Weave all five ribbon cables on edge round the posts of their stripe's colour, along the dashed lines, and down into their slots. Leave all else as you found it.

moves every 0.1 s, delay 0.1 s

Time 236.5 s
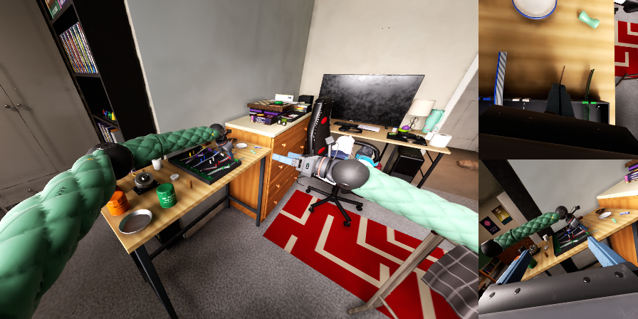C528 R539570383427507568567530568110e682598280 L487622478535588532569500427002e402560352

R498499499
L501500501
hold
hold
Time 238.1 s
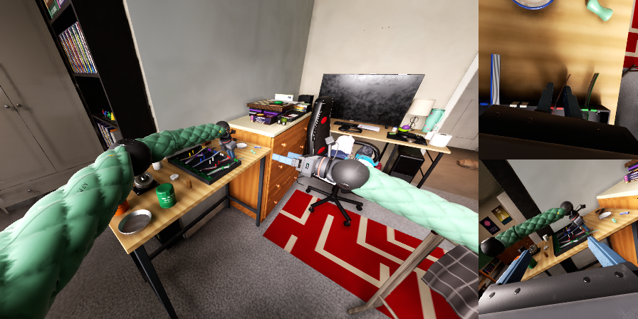C529 R539570382427507568567530568110e681598280 L488624479523595522570500429021e415558355

L497491497
L495483495
L494475493
L493473493501500501500
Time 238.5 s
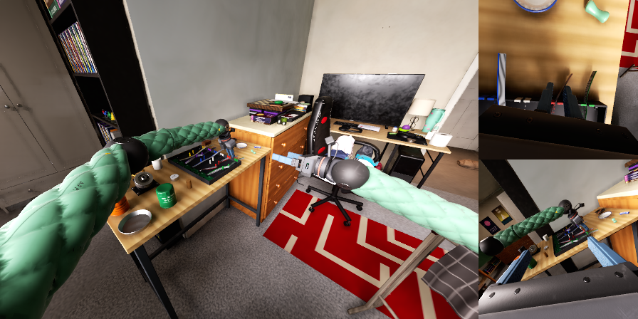C529 R539570382427507568567530568110e681598280 L487620478523595522570500429021e413556354

L488476499506499505500
L483483506513498510500e499481499
L478488512520496515500
L473489515524495519500
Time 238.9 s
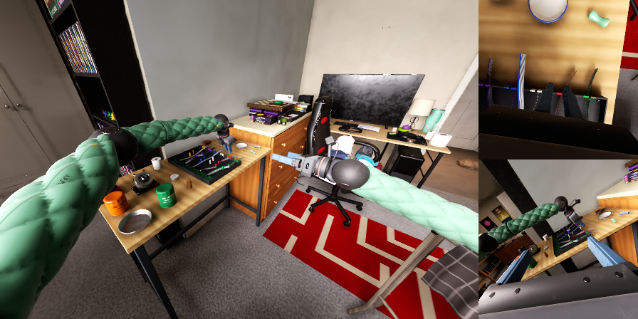C529 R539570383427507568567530568110e682597280 L482612479513593534571515431021e408548353

L472496515525495520500
L474502515524495519500
L480506511518496515500
L486506507512497511500
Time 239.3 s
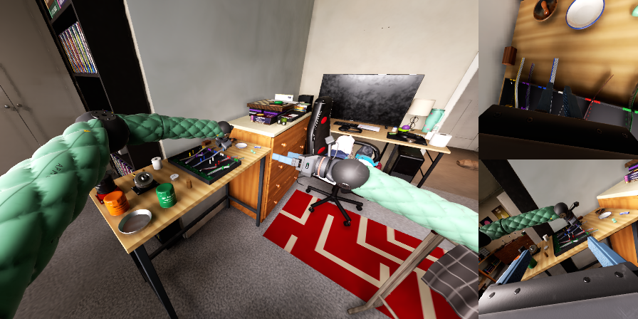C528 R539569383427507568567530568110e681598280 L471612486486576563566555448021e406536351

L492503503507498506500
L496500500
hold
hold
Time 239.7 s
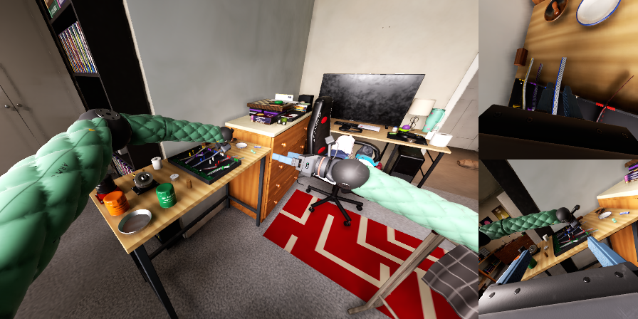C529 R539569383427507568567530568110e681598280 L469613488480570569563563455021e408535351

hold
hold
hold
hold
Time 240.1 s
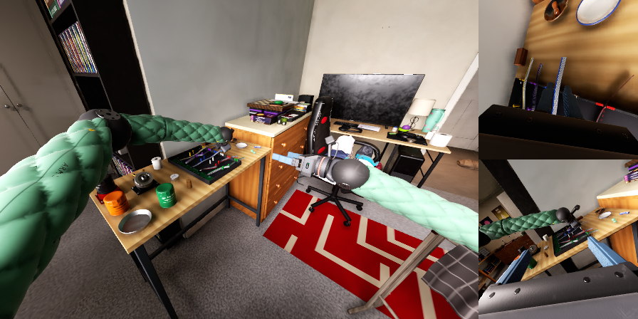C529 R539569383427507568567530568110e681598280 L469613488480570569563563454021e408535351

hold
L500499499
hold
hold
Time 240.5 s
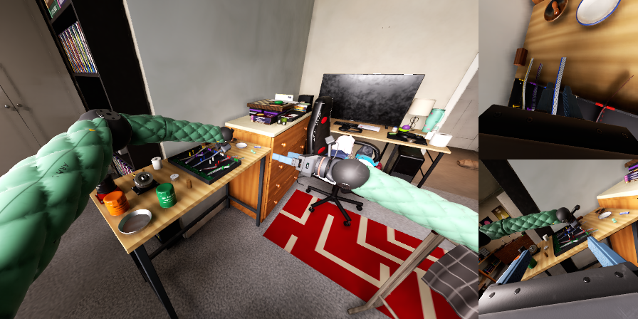C528 R539569383427507568567530568110e681598280 L469614488480570569563563454021e408535351

hold
L499505509501500501500
L498512519502500501500
L498515520
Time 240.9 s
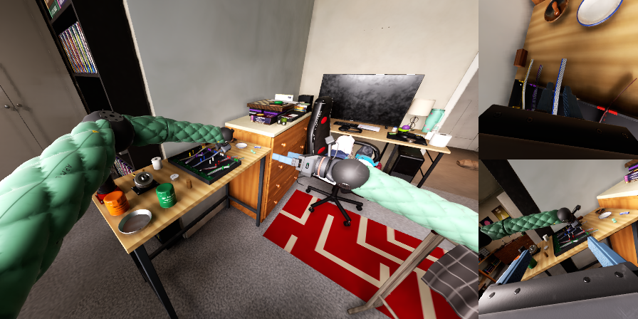C528 R539569383427507568567530568110e682598280 L469615491479569569562564455021e409537352

L496511513
L497504505
hold
hold
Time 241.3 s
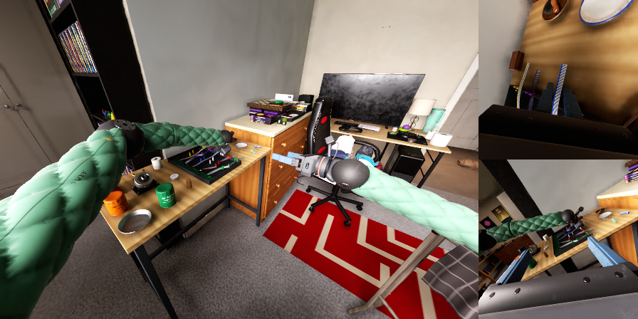C529 R539569382427507568567530568110e681598280 L468620495479569570562565455021e414543354

L500498499500500500497
hold
hold
hold
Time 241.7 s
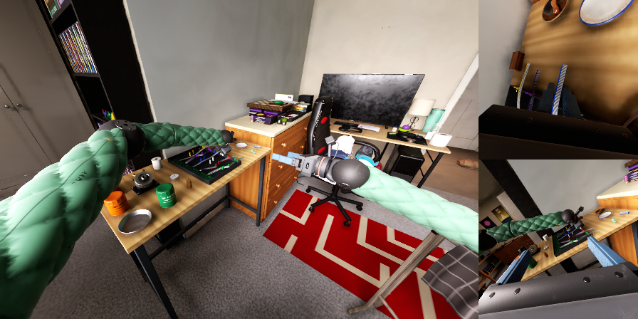C529 R539569383427507568567530568110e681598280 L468620496479569570562565455018e415543354

L498498498501500499482
hold
L499498499500500500500
hold
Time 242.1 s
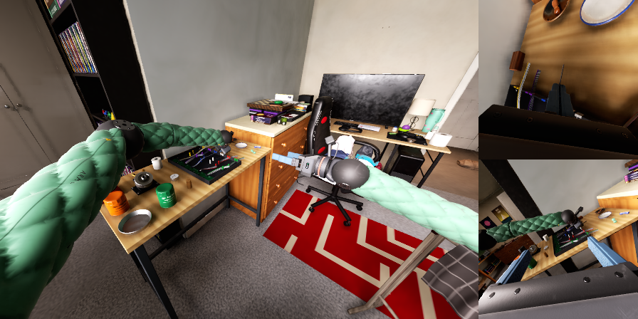C529 R539569383427507568567530568110e681598280 L468620496479568570562564456002e414543354

L499498499500500498500
L497495499500501495500
L495492500500501492500
L495491501500501489500
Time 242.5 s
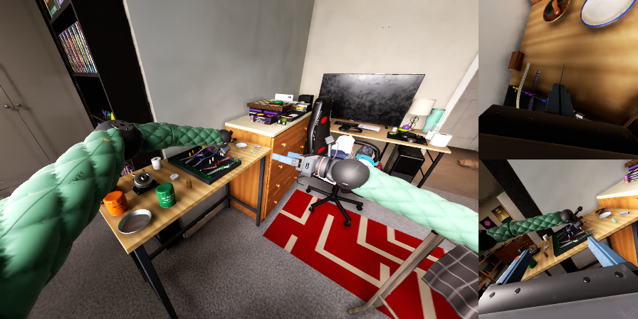C529 R539569383427507568567530568110e681598280 L468619496483569570565562455002e412543353

L495492501499501489500
L496492502499501490500
L497493501500501493500
L498496499500501496500
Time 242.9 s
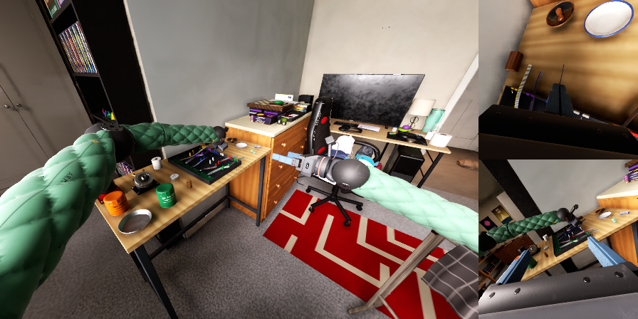C529 R539569383427507568567530568110e682597280 L466616497493572569572551454002e407545352

L499498498
hold
hold
hold
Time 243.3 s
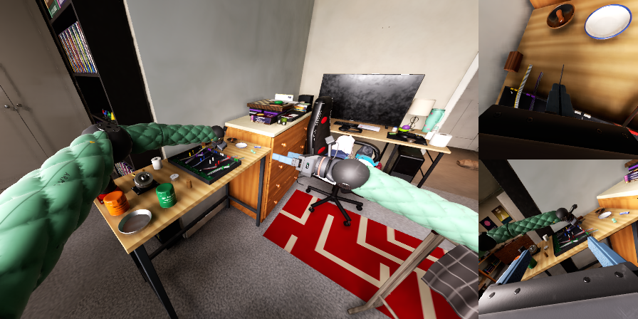C529 R539569383427507568567530568110e682597280 L466616497495572569573550453002e405545352

hold
L488497506504497497509
L476496512508494494500
L465490511509491491500
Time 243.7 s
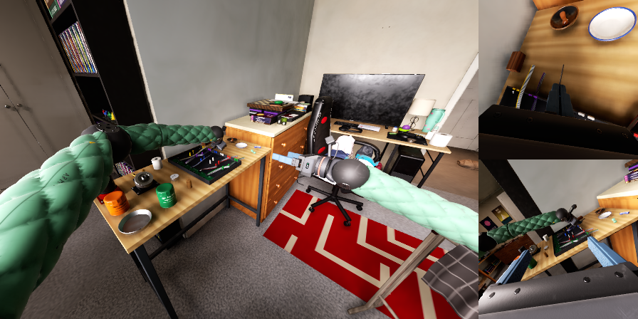C529 R539569383427507568567530568110e681598280 L463615499495570572575550457002e404545352

L462482506509488491500
R499498498 L461473500508486492509e488495497
L461471496506484492500e489492496
L461477493504483492500
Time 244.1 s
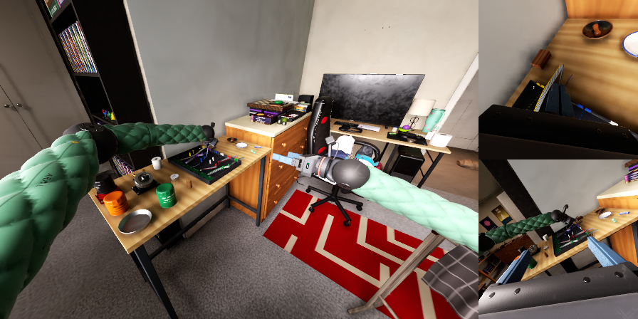C529 R539570382427507568567530568110e682598280 L448609501490561578587544477002e396544349

L458489491504482492500
L456500490504483492500
L459505490504486493500
L480505496500498495500
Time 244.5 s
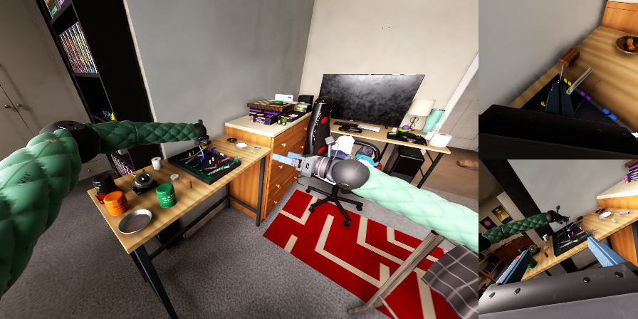C528 R539570383427507568567530568110e682598280 L431605498478559578594534501002e387542346

L504502504496511497500
L517501508495518497500e510512506
L519503508496519496500
L523508508497519494500
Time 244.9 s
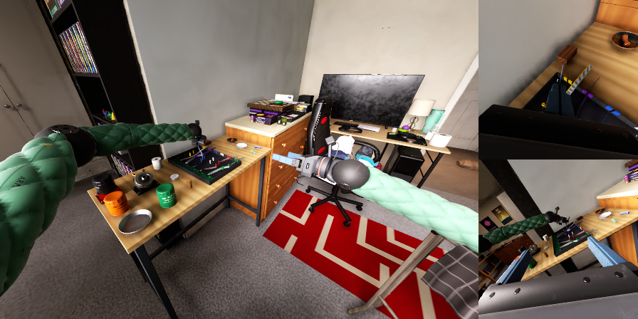C528 R539570383427507568567530568110e682597280 L433607500492563577595529486002e384544345

L528514507498517491500
L535520505501515490500
L537519503502513490500
L534512498500515491500
